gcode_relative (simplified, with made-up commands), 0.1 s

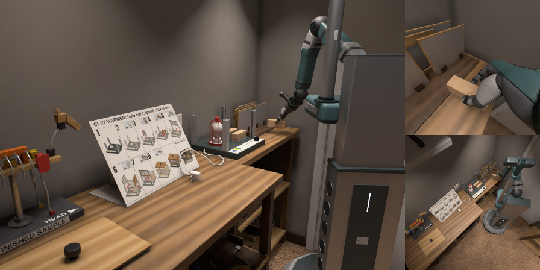R 535 236 72, 5 56 -83, 93 -32 -16, 17, tips 14 24 124, 15 68 125, 7 43 68. Base. Camera -1246 591 471, 96 5 -27, 6 -100 0

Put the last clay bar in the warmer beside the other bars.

G91 G1 X-17.0 Y4.8 Z9.8 A-2.5 B-0.1 C3.8 S2.1
